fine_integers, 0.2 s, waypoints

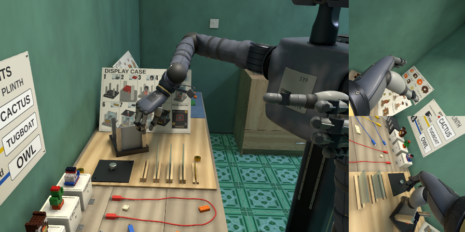R 508 -261 159, 12 -16 -98, 94 33 6, 20, tips 15 29 124, 23 65 125, 7 64 125, -10 40 66, -22 39 59. L 516 363 481, 95 -28 14, -25 -95 -22, 96, tips 15 12 123, 21 -106 124, 4 -106 125, -13 -107 122, -28 -104 102. Base. Camera 792 610 608, -37 -84 -40, -92 40 3
50837,-26078,15936,17049,24017,-925,2024,1457,2919,12447,2328,6466,12522,681,6418,12503,-1002,3987,6595,-2180,3860,5946,51600,36333,48114,19584,-5056,23375,9600,1501,1196,12309,2112,-10565,12424,396,-10618,12530,-1257,-10691,12154,-2816,-10437,10222,0,0,0

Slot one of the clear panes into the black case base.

49757,-21849,14743,23126,19897,-313,2023,1472,2912,12446,2326,6472,12520,679,6424,12500,-1006,3983,6590,-2135,3897,5881,51629,36366,48113,19584,-5059,23368,9600,1501,1195,12310,2112,-10562,12425,396,-10616,12531,-1257,-10692,12153,-2815,-10436,10223,40,1,6
